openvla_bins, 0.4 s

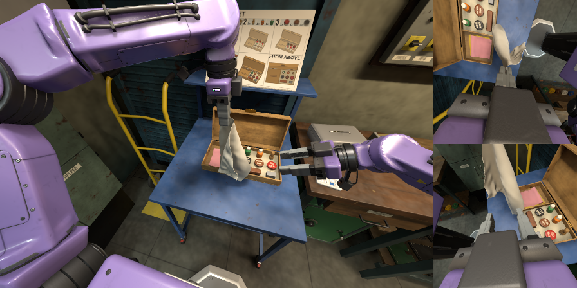R 204 55 431, -82 16 56, 34 -66 68, 50. L 23 -67 409, 10 74 67, -26 67 -70, 2. Base. Camera 1412, 0 -72 -69

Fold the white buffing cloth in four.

132 146 144 133 116 139 136 128 128 128 128 128 128 5 128 128 128
